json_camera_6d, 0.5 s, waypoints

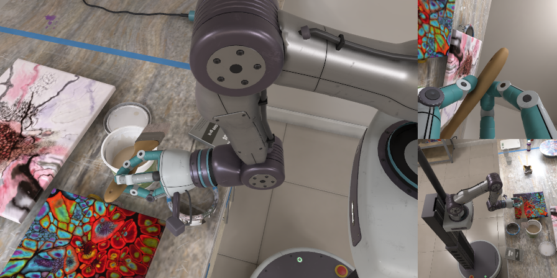R -140 63 615, -95 13 28, -26 -82 -51, 6, tips 0 -19 123, 5 3 121, -4 3 121. Camera 785, 0 -58 -81
{"arm": {"position": [-0.140, 0.063, 0.615], "rotation": [-0.161, 0.553, -0.817, -0.260, -0.823, -0.506], "gripper": 0.006, "thumb": [0.000, -0.019, 0.123], "index": [0.005, 0.003, 0.121], "middle": [-0.004, 0.003, 0.121]}}

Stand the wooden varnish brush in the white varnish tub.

{"arm": {"position": [-0.197, -0.006, 0.590], "rotation": [-0.095, 0.077, -0.992, 0.087, -0.993, -0.085], "gripper": 0.000, "thumb": [0.000, -0.003, 0.116], "index": [-0.007, -0.004, 0.112], "middle": [0.007, -0.004, 0.112]}}
